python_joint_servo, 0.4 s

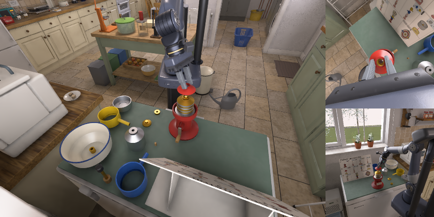R joints 0 15 96 25 57 113, 484 76 296, 25 35 -90, 82 -57 0, 29. Torso joints 580. Base. Camera 991 58 645, -71 -12 -69, -12 99 -5
arm.servo_j([0.009, 0.259, 1.674, 0.439, 0.988, 1.967])
arm.gripper.move(0.029)
torso.move(0.580)
base.move(0.000, 0.000, 0.000)

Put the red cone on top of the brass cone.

arm.servo_j([0.007, 0.311, 1.744, 0.481, 0.876, 1.900])
arm.gripper.move(0.000)
